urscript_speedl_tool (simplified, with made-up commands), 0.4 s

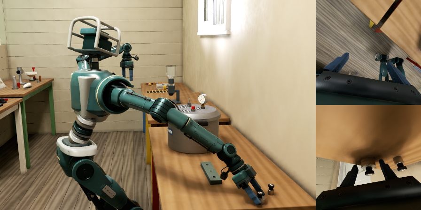R 383 607 1157, 56 76 -33, 50 0 87, 62. L -211 278 2243, 0 100 0, 49 0 -87, 110. Base. Camera 629, 0 20 98, 100 1 0

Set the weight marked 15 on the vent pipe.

right: speedl(in_tool([0.001, 0.000, 0.002, 0.00, 0.00, 0.00]), a=5)
right: rq_move(200)
left: speedl(in_tool([0.000, 0.000, 0.000, 0.00, 0.00, 0.00]), a=5)
left: rq_move(0)
set_base([0.000, 0.000, 0.000])
